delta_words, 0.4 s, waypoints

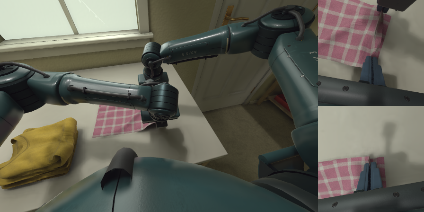R -24 384 398, -2 99 16, 99 0 16, 2. L -5 379 273, -7 90 43, 99 0 16, 1. Base. Head -14 48. Camera 1229, 0 75 66, 100 0 0

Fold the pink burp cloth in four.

R right 2 down 21 near 2 cw 3 close 1 L right 2 down 13 close 1
